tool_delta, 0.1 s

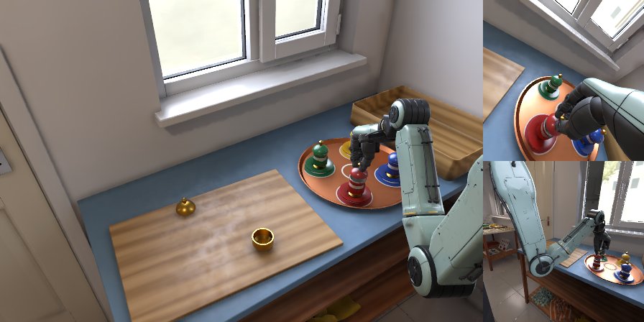R 324 652 833, -1 100 0, -19 0 98, 4, tips 20 43 149, 31 65 150, 8 68 150, -14 50 73. Base. Camera 1543, -3 60 80, 100 4 0

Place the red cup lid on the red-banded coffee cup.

R501501505500500500496t500504499i499497499m500498499r500500500 B500500500
